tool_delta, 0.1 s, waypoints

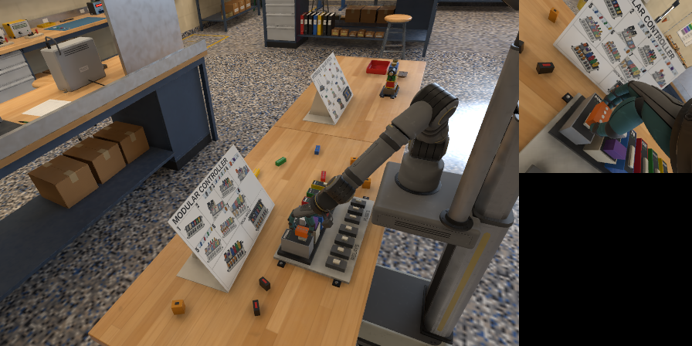R 77 764 714, 0 100 -1, -89 1 45, 34, tips 12 15 104, 17 62 105, 3 62 105. Base. Camera 889, -4 60 80, 100 7 0

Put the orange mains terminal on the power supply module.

R500500520499500498486t501527492i500483495m500489497 B500499500
